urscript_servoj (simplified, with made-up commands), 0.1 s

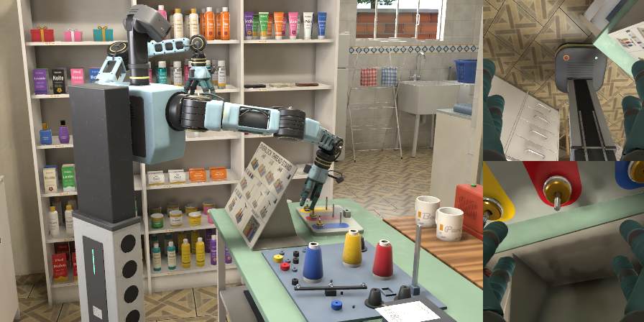R joints 81 52 -103 62 113 -77 153, 508 -349 91, -18 29 -94, -85 -52 0, 95, tips 19 -55 131, 19 56 132, -19 56 131, -19 -56 131. L joints 129 34 -107 89 -59 97 -38, 472 147 417, 0 0 -100, 0 -100 0, 112, tips 19 66 131, 19 -66 131, -19 -66 131, -19 66 131. Torso joints 736. Base. Camera -1008 -1306 672, 75 62 -24, 64 -77 -1
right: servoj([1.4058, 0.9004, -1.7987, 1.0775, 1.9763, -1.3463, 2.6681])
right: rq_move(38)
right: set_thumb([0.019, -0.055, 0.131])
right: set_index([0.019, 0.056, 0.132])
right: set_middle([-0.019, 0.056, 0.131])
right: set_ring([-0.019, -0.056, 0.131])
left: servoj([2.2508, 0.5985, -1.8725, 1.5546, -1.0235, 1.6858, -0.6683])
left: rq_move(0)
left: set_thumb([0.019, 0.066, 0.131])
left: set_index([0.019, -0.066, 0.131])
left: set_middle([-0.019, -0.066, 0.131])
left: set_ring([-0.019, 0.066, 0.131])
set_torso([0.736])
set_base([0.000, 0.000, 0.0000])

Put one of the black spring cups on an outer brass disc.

right: servoj([1.4568, 1.0678, -1.7979, 1.2427, 1.9316, -1.3716, 2.6806])
right: rq_move(83)
right: set_thumb([0.019, -0.043, 0.131])
right: set_index([0.019, 0.045, 0.132])
right: set_middle([-0.019, 0.045, 0.131])
right: set_ring([-0.019, -0.045, 0.131])
left: servoj([2.2521, 0.5987, -1.8721, 1.5570, -1.0231, 1.6858, -0.6661])
set_base([0.000, 0.000, 0.0001])
